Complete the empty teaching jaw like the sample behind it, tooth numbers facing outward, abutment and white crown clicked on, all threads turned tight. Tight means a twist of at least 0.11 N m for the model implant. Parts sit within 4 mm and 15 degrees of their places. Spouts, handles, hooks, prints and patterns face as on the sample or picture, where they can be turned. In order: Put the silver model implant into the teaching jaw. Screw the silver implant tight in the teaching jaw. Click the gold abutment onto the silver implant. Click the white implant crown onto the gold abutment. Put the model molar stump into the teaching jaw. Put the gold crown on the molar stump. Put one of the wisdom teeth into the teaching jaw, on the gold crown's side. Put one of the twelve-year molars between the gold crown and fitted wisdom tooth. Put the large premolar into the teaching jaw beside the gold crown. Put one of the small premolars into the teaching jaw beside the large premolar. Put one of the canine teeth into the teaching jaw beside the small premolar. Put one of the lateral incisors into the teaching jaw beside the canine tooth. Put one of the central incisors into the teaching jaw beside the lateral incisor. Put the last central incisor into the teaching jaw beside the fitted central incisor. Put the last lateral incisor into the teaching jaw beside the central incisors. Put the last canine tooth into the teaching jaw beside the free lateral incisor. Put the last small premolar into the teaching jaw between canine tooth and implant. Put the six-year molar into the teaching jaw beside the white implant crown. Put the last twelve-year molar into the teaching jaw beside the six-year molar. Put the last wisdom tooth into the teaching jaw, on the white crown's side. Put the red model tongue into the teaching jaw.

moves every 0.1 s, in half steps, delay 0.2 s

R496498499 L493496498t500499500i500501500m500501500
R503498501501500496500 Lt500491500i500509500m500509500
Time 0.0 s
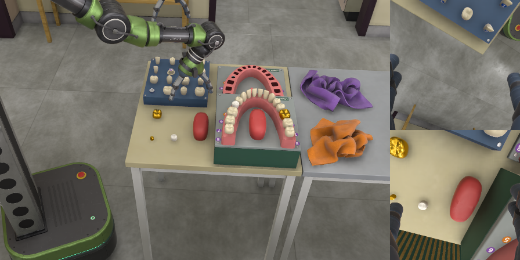C546 R500758549500600500593500536126t500425646i512574647m488574647e440671526 L479738646500600500407500464126t500575645i512426647m488426647e418650629

R510498505503500490500 Lt500488500i500512500m500512500
R512498504504500488500 L491496499501500497500t500489500i500511500m500511500
Lt500489500i500511500m500511500
Lt500489500i500511500m500511500
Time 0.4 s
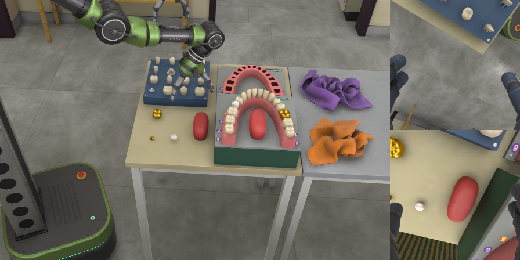C546 R502758550503600501593497536126t500425646i512574647m488574647e440672526 L480738646500600500407500464113t500566646i512436647m488436647e419648630

Lt500489500i500511500m500511500
Lt500489500i500511500m500511500
Lt500489500i500511500m500511500
Lt500489500i500511500m500511500
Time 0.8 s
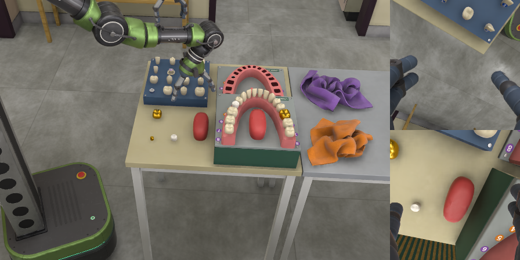C546 R502758550506600502593494536126t500425646i512574647m488574647e439673526 L479738646501600500407501464088t500553646i512448647m488448647e416653629

Lt500489500i500511500m500511500
R496496499 Lt500489500i500512500m500512500
R493494498 Lt500488500i500512500m500512500
Lt500488500i500512500m500512500
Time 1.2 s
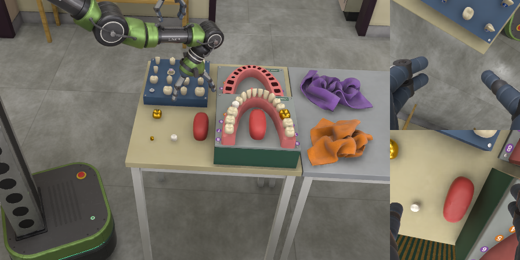C546 R503758550506600502593494536126t500425646i512574647m488574647e439673526 L479738646501600500407501464065t500541646i512460647m488460647e416653629

Lt500498499i500502499m500502499
Lt500491498i500507499m500507499
Lt500495500i500505500m500505500
Lt500492498i500506499m500506499
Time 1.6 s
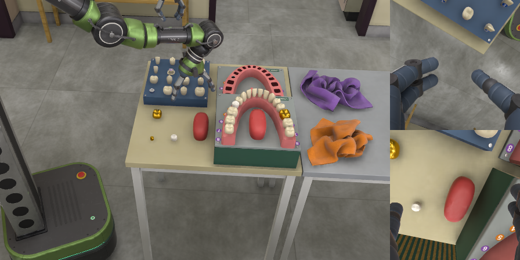C546 R502758550506600502593494536126t500425646i512574647m488574647e438674526 L479738646501600500407501464041t500530646i512471647m488471647e416653629

Lt500500501i500501500m500501500
R498496501501500497500 L496502499501500496500t500496499i500503499m500503499
R505494502505500490500 L504518507504498486500t500501501i500499501m500499501
R510490505507500485500 L505540520507494477500t500496499i500503500m500503500
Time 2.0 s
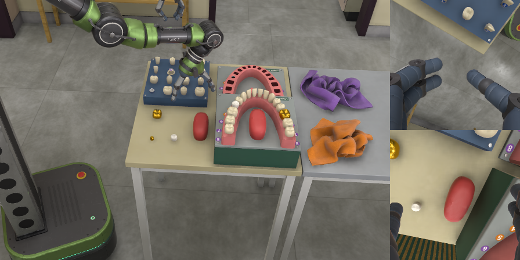C546 R502758550506600502593494536126t500425646i512574647m488574647e438674526 L479738646501600500407501464030t500524645i512476646m488476646e416653629

R510490503507500485500 L479568539509486471500t500502501i500500501m500500501
R508488504506500485500 L442586554510478473500
R503490503504500488500 L405590562506472479500
R503488503502500489500 L380580564504468486500
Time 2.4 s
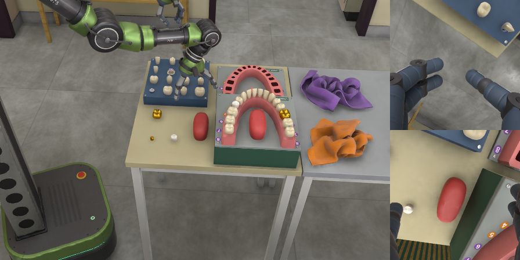C546 R504756551513599506592485535126t500425646i512574647m488574647e434677524 L479747651514599505410514460028t500522645i512478647m488478647e410662629

R501488502503500490500 L367572562501466491500
R503486501504500488500 L359562557502464493500
R502486499504500488500 L354554550501460496500
R502486499504500488500 L350546543499460498500
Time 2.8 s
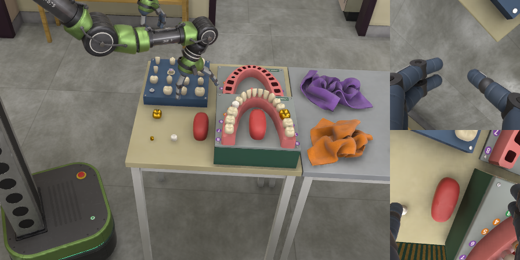C546 R505754552520598508591478535126t500425646i512574647m488574647e431680523 L459761662520597510421523443030t500524646i512477647m488477647e388681629

R500484500505500490500 L345540534498458501500
R499484498505500490500 L341534525496458501500
R499482498505500490500 L340528514496454501500
R497482499502500489500 L339520504496454501500
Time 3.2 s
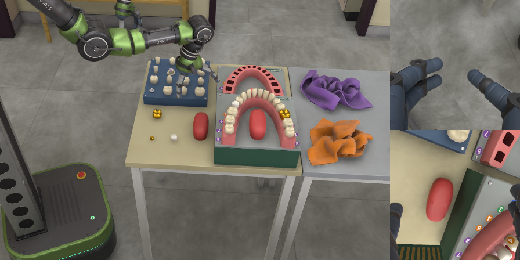C546 R506752552527596511589471534126t500425646i512574647m488574647e427683521 L432770670519597515438523425030t500524646i512477647m488477647e367692625

R497482499502500489500 L339514492496452501500
R495482498505500490500 L339508481494448502500
R497480497505500490500 L341502468494446502500
R497478497505500490500 L343496456494444502500
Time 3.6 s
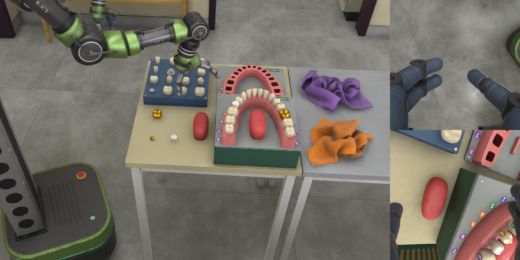C546 R506749552533594512587465533126t500425646i512574647m488574647e423686520 L403773671514598516462520410030t500524646i512477647m488477647e348698616

R495478498502500489500 L347488442492440503500
R495478498504500488500 L355480429492436503500
R492478496505500490500 L365472415491434503500
R492478496505500490500 L378464402490430501500
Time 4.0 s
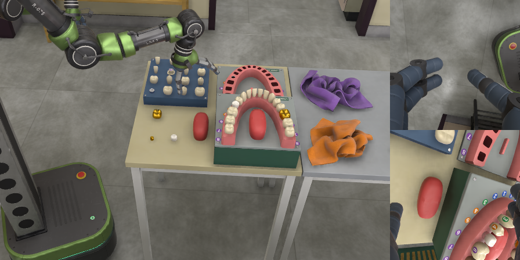C546 R506745552539591515585458532126t500425646i512574647m488574647e419688518 L375772663508599516496516401030t500524646i512477647m488477647e335698598

R492478496503500490500 L393454391489426499500
R492476496503500490500 L413448388489426499500
R492474496505500490500 L439448400489436499500
R490476497503500490500 L464458426492450501500
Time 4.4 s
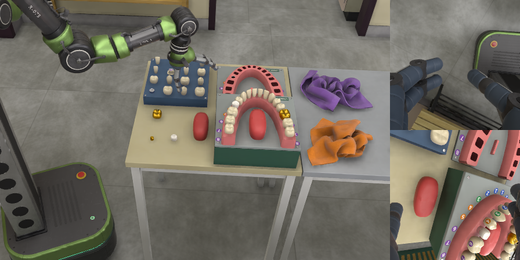C546 R505741551545588517582452531126t500425646i512574647m488574647e414690516 L354766645502599511539509408030t500524646i512477647m488477647e334693575

R493484498502500493500 L481476458494472500500
hold
hold
L498500501500500500500
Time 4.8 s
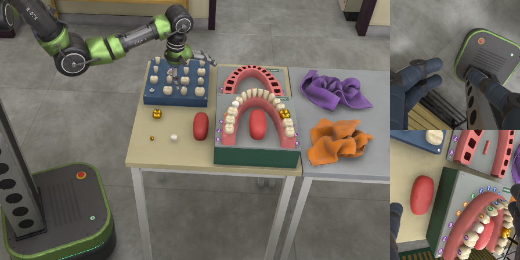C546 R504738550549585519580448530126t500425646i512574647m488574647e411692515 L347759633500600507562505422030t500524646i512477647m488477647e342686559

hold
hold
hold
hold
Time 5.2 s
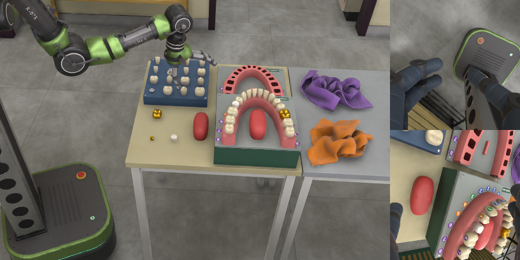C546 R504738551549585519579447530126t500425646i512574647m488574647e410692515 L347759633500600506563505422030t500524646i512477647m488477647e343686559

R500500500 L496500499
L494500500
hold
hold
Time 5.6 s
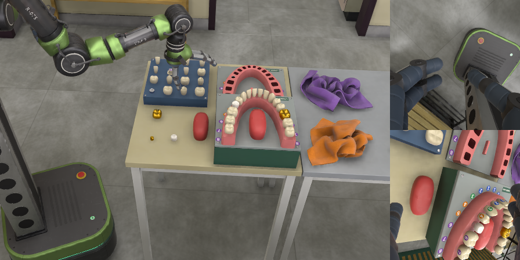C546 R504738551549585519579447530126t500425646i512574647m488574647e410692515 L347759633500600506563505422030t500524646i512477647m488477647e343686559

hold
B500500499
B501501495
B503501487
B504502479
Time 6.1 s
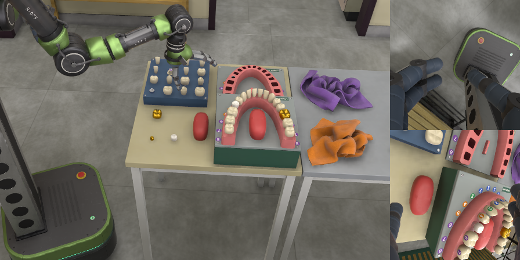C546 R504738550549585519579447530126t500425646i512574647m488574647e410692515 L347759633500600506563505422030t500524646i512477647m488477647e344686559

B505503472
B507504464
B509505457
B510506450
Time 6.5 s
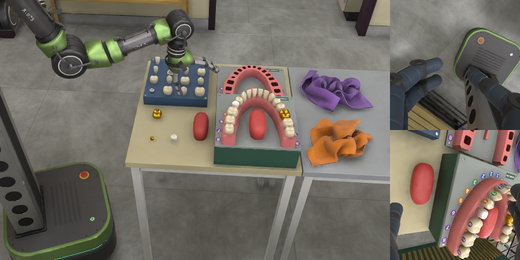C546 R506738540550585515581447524126t500425646i512574647m488574647e410692512 L355759634500600506557505418030t500524646i512477647m488477647e345686560

B511506444
B512506438
B513507434
B514507429
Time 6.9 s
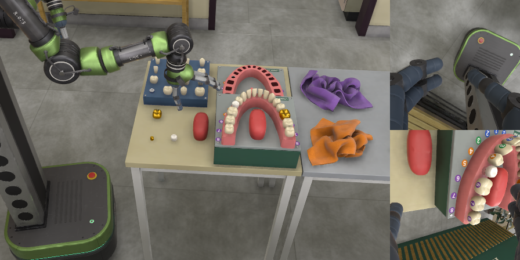C546 R506738518552585507584447511126t500425646i512574647m488574647e407692506 L372759634501600506543505410030t500524646i512477647m488477647e350686563

B515507426
B516508423
B516508421
B516508419
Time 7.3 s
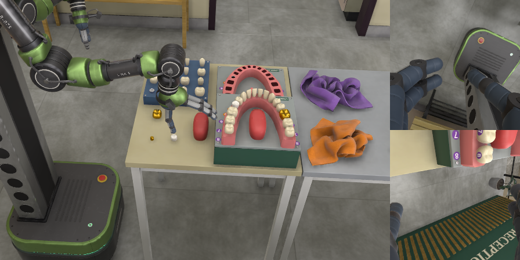C546 R500738487552585495585447492126t500425646i512574647m488574647e401692497 L395759630502600506522505403030t500524646i512477647m488477647e358686565

R498498501 B516508418
B516508418
B516508420
B516508422
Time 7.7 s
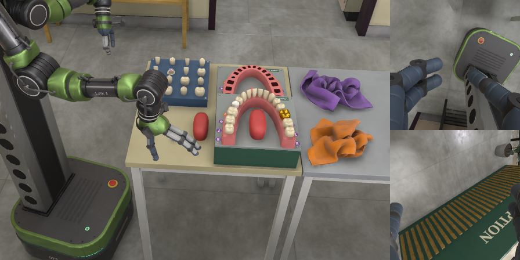C546 R486738455550585482580447471126t500425646i512574647m488574647e393692489 L420759619504600505497505400030t500524646i512477647m488477647e368686566

B515508424
B514508427
B514507432
B513506436
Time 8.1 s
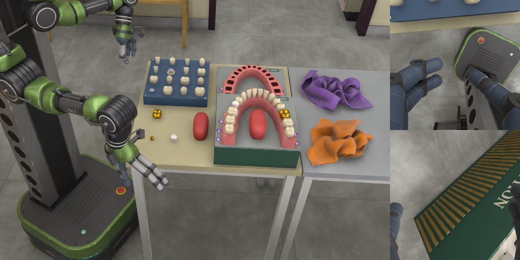C546 R465738428544585471571447453126t500425646i512574647m488574647e383692484 L440759604505600504473505404030t500524646i512477647m488477647e377686564

B512506441
B510506447
B509505454
B508504461
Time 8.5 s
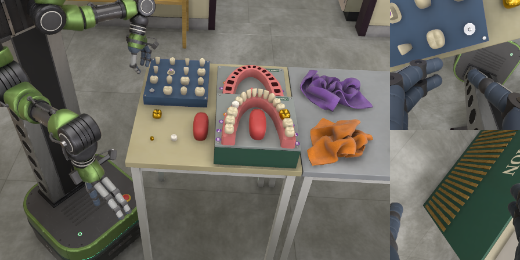C546 R447738412538585464562447442126t500425646i512574647m488574647e374692481 L452759590505600503457505410030t500524646i512477647m488477647e384686561

B506504468
B504503476
B503502483
B502501491
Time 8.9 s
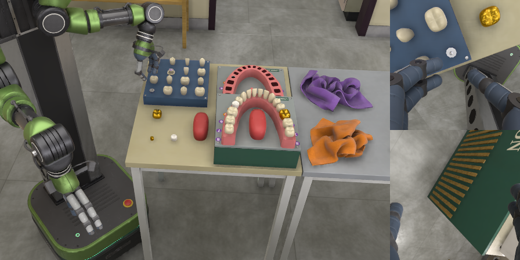C546 R431738403533585459553447434126t500425646i512574647m488574647e368692481 L460759578506600502446505416030t500524646i512477647m488477647e388686558

hold
hold
L501494515501490497500
L502496525501478496500
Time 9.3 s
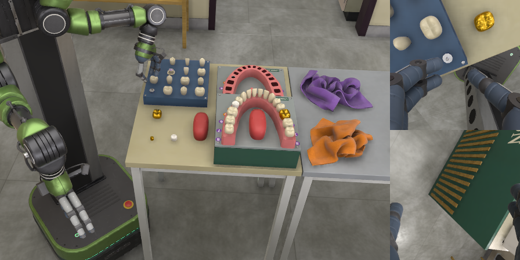C546 R428738401532585458552447433126t500425646i512574647m488574647e366692481 L461759575506600502444505418030t500524646i512477647m488477647e389686557

L503522527499466503500
L503552522495460510500
L503570516494458513500
L501568510494462508500
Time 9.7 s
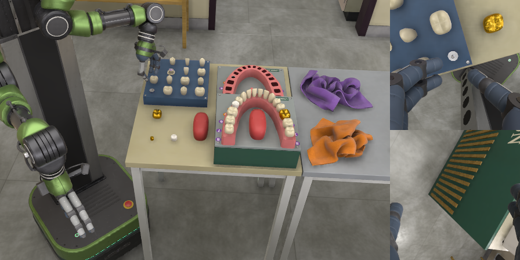C546 R428738401532585458552447433126t500425646i512574647m488574647e367692481 L461761579506600503456505410030t500524646i512477647m488477647e391686553

L499546504495474504500
L499522503498488501500
hold
hold
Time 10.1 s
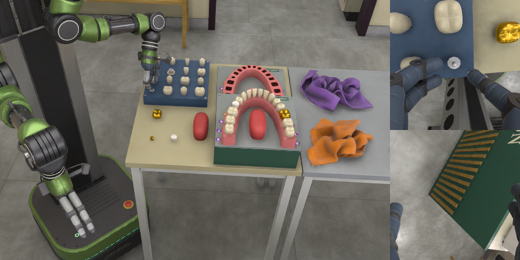C546 R428738401532585458552447433126t500425646i512574647m488574647e367692481 L462771580500600500475500403030t500524646i512477647m488477647e398688551

hold
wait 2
L501500502
hold
hold
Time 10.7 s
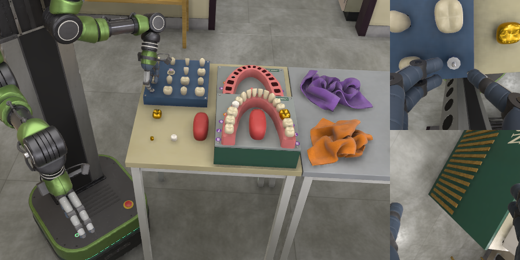C546 R428738401532585458552447433126t500425646i512574647m488574647e367692481 L461772580500600500476500403030t500524646i512477647m488477647e398688551

L500514500
L500530500
L500536500
L501532502
L501526502
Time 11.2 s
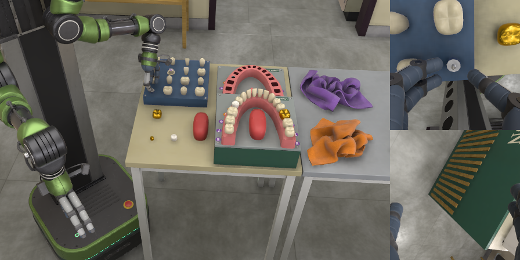C546 R428738401532585458552447433126t500425646i512574647m488574647e367692481 L462774580500600500475500403030t500524646i512477647m488477647e399689552

L499520503
L499512503
hold
hold
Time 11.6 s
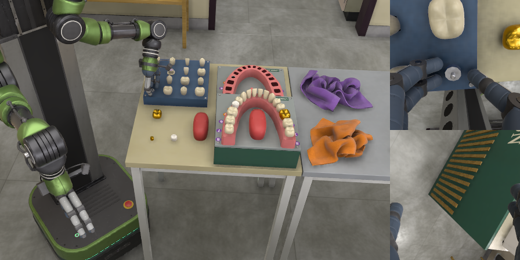C546 R428738401532585458552447433126t500425646i512574647m488574647e367692481 L462779580500600500475500403030t500524646i512477647m488477647e400690553

L496504501t500496500i500505500m500505500
Lt500495500
Li500506500m500506500
Lt500495500i500506500m500506500
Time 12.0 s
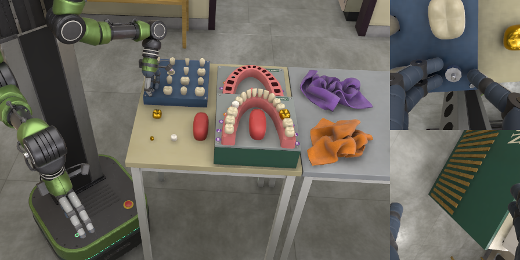C546 R428738401532585458552447433126t500425646i512574647m488574647e367692481 L462779580500600500475500403028t500523646i512479647m488479647e400690553

Lt500495500i500506500m500505500
Lt500495500i500506500m500505500
Lt500495500i500506500m500506500
Lt500495500i500501500m500501500
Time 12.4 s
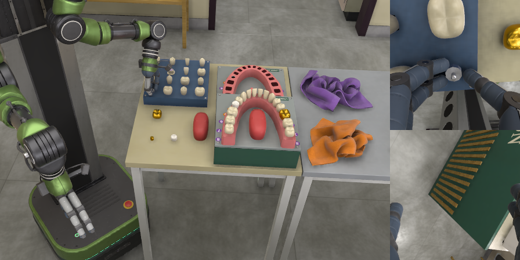C546 R428738401532585458552447433126t500425646i512574647m488574647e367692481 L462779580500600500475500403016t500518646i512485647m488485647e400690553

Lt500496498i500503498m500503498
Lt500492496i500506497m500506497
Lt500489495i500510496m500510496
hold
hold
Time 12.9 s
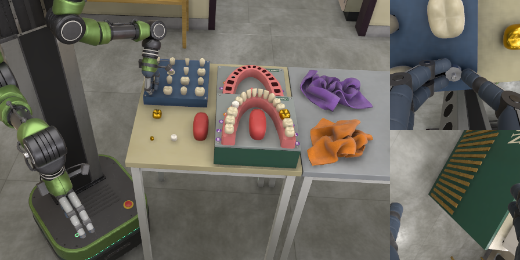C546 R428738401532585458552447433126t500425646i512574647m488574647e367692481 L462780580500600500475500403012t500516645i512487646m488486646e400690553

L498500501
L498496501
L498492501
L499480503
L499466503
